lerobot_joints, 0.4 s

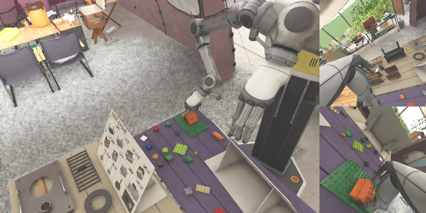R joints -20 65 -56 119 -29 -65 95, 266 -422 65, -6 -25 -97, 97 -25 1, 42, tips 12 10 134, 17 88 135, 7 48 67, -11 47 60. L joints 91 44 -59 109 67 -97 80, 659 45 624, 0 0 -100, -100 0 0, 104, tips 9 10 133, 25 -112 135, 7 -113 135, -11 -113 131. Torso joints 840. Base. Camera 1090 192 1057, -51 -54 -67, -68 73 -7
{"right_j1.pos": -19.5, "right_j2.pos": 64.8, "right_j3.pos": -56.3, "right_j4.pos": 118.7, "right_j5.pos": -29.4, "right_j6.pos": -65.1, "right_j7.pos": 94.9, "right_grip.pos": 41, "right_thumb_x.pos": 12.0, "right_thumb_y.pos": 10.0, "right_thumb_z.pos": 133.7, "right_index_x.pos": 16.7, "right_index_y.pos": 88.3, "right_index_z.pos": 135.5, "right_middle_x.pos": 6.8, "right_middle_y.pos": 48.4, "right_middle_z.pos": 67.4, "right_ring_x.pos": -10.6, "right_ring_y.pos": 46.6, "right_ring_z.pos": 60.3, "left_j1.pos": 91.3, "left_j2.pos": 44.5, "left_j3.pos": -59.3, "left_j4.pos": 109.4, "left_j5.pos": 66.7, "left_j6.pos": -97.1, "left_j7.pos": 79.9, "left_grip.pos": 100, "left_thumb_x.pos": 8.8, "left_thumb_y.pos": 9.9, "left_thumb_z.pos": 133.1, "left_index_x.pos": 24.9, "left_index_y.pos": -112.4, "left_index_z.pos": 134.9, "left_middle_x.pos": 6.5, "left_middle_y.pos": -112.6, "left_middle_z.pos": 135.3, "left_ring_x.pos": -11.3, "left_ring_y.pos": -113.2, "left_ring_z.pos": 131.3, "t1.pos": 839.8, "forward.pos": 0.0, "left.pos": 0.0, "turn_left.pos": 0.0}

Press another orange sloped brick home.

{"right_j1.pos": -20.0, "right_j2.pos": 69.2, "right_j3.pos": -52.0, "right_j4.pos": 117.3, "right_j5.pos": -26.4, "right_j6.pos": -51.4, "right_j7.pos": 101.5, "right_grip.pos": 44, "right_thumb_x.pos": 12.0, "right_thumb_y.pos": 8.0, "right_thumb_z.pos": 133.7, "right_index_x.pos": 16.7, "right_index_y.pos": 93.4, "right_index_z.pos": 135.5, "right_middle_x.pos": 6.8, "right_middle_y.pos": 47.9, "right_middle_z.pos": 75.9, "right_ring_x.pos": -10.5, "right_ring_y.pos": 44.9, "right_ring_z.pos": 67.6, "left_j1.pos": 91.3, "left_j2.pos": 44.5, "left_j3.pos": -59.3, "left_j4.pos": 109.4, "left_j5.pos": 66.7, "left_j6.pos": -97.1, "left_j7.pos": 79.9, "left_grip.pos": 100, "left_thumb_x.pos": 8.8, "left_thumb_y.pos": 9.9, "left_thumb_z.pos": 133.1, "left_index_x.pos": 24.9, "left_index_y.pos": -112.4, "left_index_z.pos": 134.9, "left_middle_x.pos": 6.5, "left_middle_y.pos": -112.6, "left_middle_z.pos": 135.3, "left_ring_x.pos": -11.3, "left_ring_y.pos": -113.2, "left_ring_z.pos": 131.3, "t1.pos": 839.9, "forward.pos": -0.1, "left.pos": -0.1, "turn_left.pos": 0.0}
